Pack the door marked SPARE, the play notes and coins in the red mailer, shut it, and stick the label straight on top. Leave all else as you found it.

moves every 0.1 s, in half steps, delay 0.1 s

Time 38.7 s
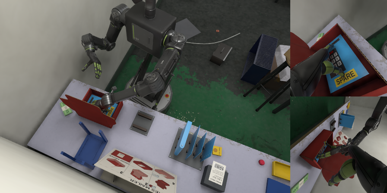C562 R416765432459547422589500454096t515488623i521606624m504606625r487607622l472604602e433796522 L438807386518598493590481462096t515479624i527357597m504347602r482355598l461377585e518722389

L537496487
L542496484
L538498485
L525500490
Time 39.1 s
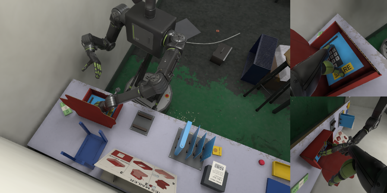C562 R416765432459547422589500454096t515488623i521606624m504606625r487607622l472604602e433796522 L445807383518598493590481462096t515479624i527357597m504347602r482355598l461377585e523720386

L512498497
L504496500
L502494502
L502490502
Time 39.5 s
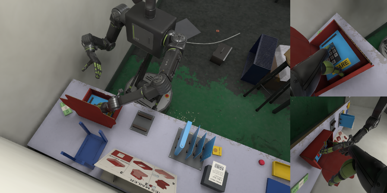C562 R416765432459547422589500454096t515488623i521606624m504606625r487607622l472604602e433796522 L448807382518598493590481462096t515479624i527357597m504347602r482355598l461377585e526720385

L502482500
L500466502
L495450508500500502500
L482442520503500508500
